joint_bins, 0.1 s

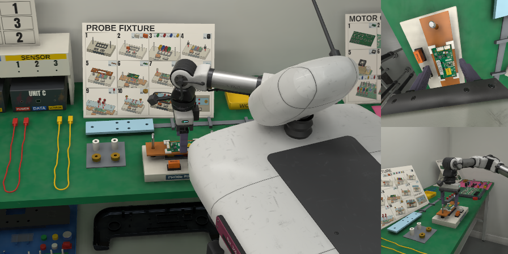R joints 54 106 -83 109 -73 91 -20, 702 20 82, 0 0 -100, 97 -25 0, 70. Torso joints 505. Camera -642 568 1205, 74 -32 -60, -37 -93 3

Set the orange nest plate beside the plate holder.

128 127 127 129 127 127 128 162 128
